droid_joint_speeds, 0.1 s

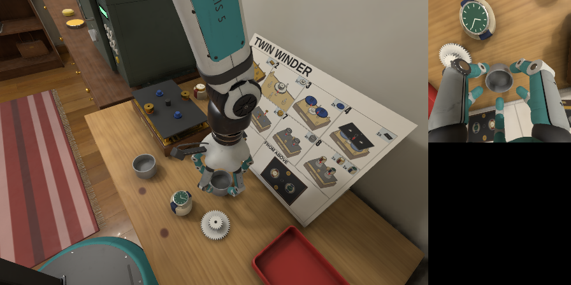R joints 1 57 102 0 21 -26, 561 -5 52, 0 0 -100, 91 42 0, 70, tips 0 -43 146, 41 -13 146, 25 35 147, -25 35 146, -41 -13 146. Torso joints 861. Camera 396 -240 505, 33 57 -76, 89 -45 5

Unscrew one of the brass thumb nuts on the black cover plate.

[-0.17, -0.49, 0.31, -0.03, 0.17, 2.00, 0.65, 0.000, 0.032, 0.000, -0.041, 0.020, 0.000, -0.022, -0.032, 0.000, 0.022, -0.032, 0.000, 0.041, 0.010, 0.000, 0.000]
